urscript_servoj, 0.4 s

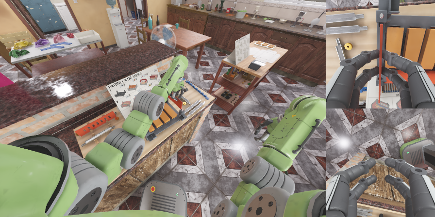R joints 36 -7 92 30 114 155 -83, 441 -460 1112, 0 0 -100, -94 33 0, 16, tips 18 -16 147, 18 16 147, -18 16 147, -18 -16 147. L joints -17 52 39 9 45 -125 16, 661 17 1109, -2 -2 -100, -71 71 0, 0, tips 18 6 146, 18 -7 146, -18 -7 146, -18 6 146. Torso joints 823. Base. Camera 111 11 1664, 62 11 -78, 17 -99 0
servoj([0.6349, -0.1137, 1.6144, 0.5160, 1.9934, 2.7042, -1.4448]) # right
rq_move(223) # right
set_thumb([0.018, -0.016, 0.147]) # right
set_index([0.018, 0.016, 0.147]) # right
set_middle([-0.018, 0.016, 0.147]) # right
set_ring([-0.018, -0.016, 0.147]) # right
servoj([-0.2912, 0.9055, 0.6884, 0.1511, 0.7913, -2.1826, 0.2742]) # left
rq_move(255) # left
set_thumb([0.018, 0.006, 0.146]) # left
set_index([0.018, -0.007, 0.146]) # left
set_middle([-0.018, -0.007, 0.146]) # left
set_ring([-0.018, 0.006, 0.146]) # left
set_torso([0.823])
set_base([0.000, 0.000, 0.0000])

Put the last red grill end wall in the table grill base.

servoj([0.6352, -0.1152, 1.6154, 0.5170, 1.9935, 2.7040, -1.4449]) # right
servoj([-0.3026, 0.8536, 0.7151, 0.1791, 0.7581, -2.1648, 0.2706]) # left
set_thumb([0.018, -0.019, 0.130]) # left
set_index([0.018, 0.028, 0.122]) # left
set_middle([-0.018, 0.029, 0.121]) # left
set_ring([-0.018, -0.030, 0.120]) # left
